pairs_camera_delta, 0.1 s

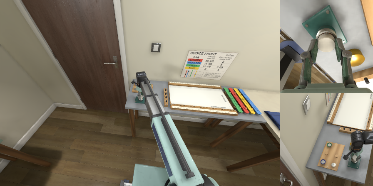R 9 26 992, 0 71 71, 59 -57 57, 36. Camera 792, 0 -70 -71

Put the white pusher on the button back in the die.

position x=+0 y=+3 z=+3 rotation rx=+0.1 ry=+0.0 rz=+0.0 grip=-3
